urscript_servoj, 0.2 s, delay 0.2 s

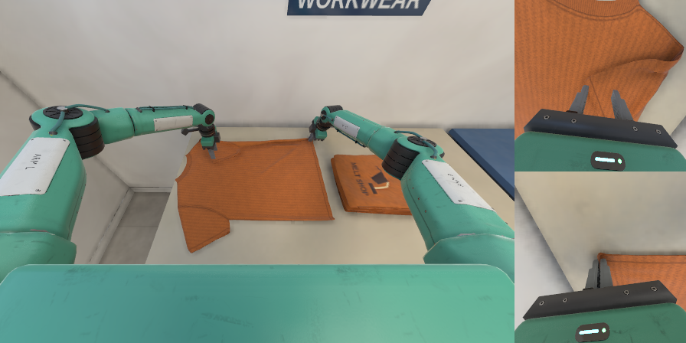R joints 72 25 -87 40 -93 55 -77, 838 -292 21, 30 14 -94, -95 0 -30, 2. L joints 86 28 -110 70 94 -67 131, 706 210 52, 0 0 -100, 100 -1 0, 45. Torso joints 677. Base. Head 0 53. Camera 131 0 660, 60 0 -80, 0 -100 0
servoj([1.2559, 0.4351, -1.5226, 0.7034, -1.6254, 0.9609, -1.3436]) # right
rq_move(249) # right
servoj([1.4958, 0.4901, -1.9266, 1.2137, 1.6481, -1.1756, 2.2830]) # left
rq_move(152) # left
set_torso([0.677])
set_base([0.000, 0.000, 0.0000])
set_head([-0.0002, 0.9194])

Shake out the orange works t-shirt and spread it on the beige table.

servoj([1.2549, 0.4332, -1.5225, 0.6994, -1.6251, 0.9600, -1.3463]) # right
rq_move(255) # right
servoj([1.4723, 0.5010, -1.9326, 1.2331, 1.6258, -1.1507, 2.2999]) # left
set_head([-0.0002, 0.9178])
